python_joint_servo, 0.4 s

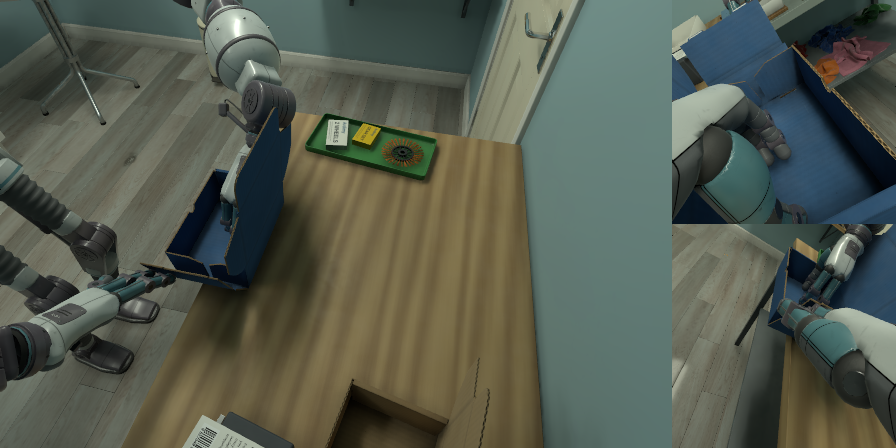R joints 66 71 -62 111 100 -53 -50, 564 -293 885, 1 0 -100, 22 97 1, 34, tips 73 128 92, 38 177 119, 6 188 126. L joints 84 40 -84 92 102 -56 -50, 643 55 823, -10 -1 -100, 3 100 -1, 55, tips 21 -20 153, 30 -93 154, 6 -97 154. Torso joints 497. Base. Camera 972 -471 1529, -14 61 -78, 97 23 0
right.servo_j([1.149, 1.239, -1.082, 1.944, 1.739, -0.933, -0.875])
right.gripper.move(0.034)
right.move_thumb(0.073, 0.128, 0.092)
right.move_index(0.038, 0.177, 0.119)
right.move_middle(0.006, 0.188, 0.126)
left.servo_j([1.465, 0.703, -1.464, 1.602, 1.782, -0.975, -0.881])
left.gripper.move(0.055)
left.move_thumb(0.021, -0.020, 0.153)
left.move_index(0.030, -0.093, 0.154)
left.move_middle(0.006, -0.097, 0.154)
torso.move(0.497)
base.move(0.000, 0.000, 0.000)

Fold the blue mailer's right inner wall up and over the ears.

right.servo_j([1.240, 1.061, -1.069, 1.822, 1.780, -1.146, -1.033])
right.move_thumb(0.072, 0.128, 0.092)
right.move_index(0.038, 0.178, 0.119)
right.move_middle(0.006, 0.190, 0.126)
left.servo_j([1.451, 0.699, -1.462, 1.586, 1.795, -0.973, -0.901])
left.gripper.move(0.056)
left.move_thumb(0.021, -0.021, 0.153)
left.move_index(0.030, -0.097, 0.154)
left.move_middle(0.006, -0.097, 0.155)
torso.move(0.496)
